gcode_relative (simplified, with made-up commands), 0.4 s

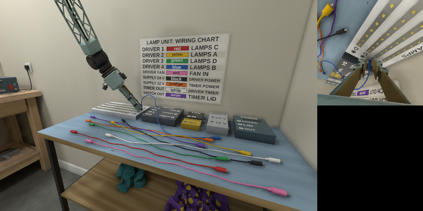R 927 -203 896, 31 -52 -80, 85 52 0, 23. Camera 185 -648 1155, 89 36 -29, 38 -92 0

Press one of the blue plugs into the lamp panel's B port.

G91 G1 X-6.6 Y11.0 Z18.8 A0.0 B0.0 C0.0 S23.4
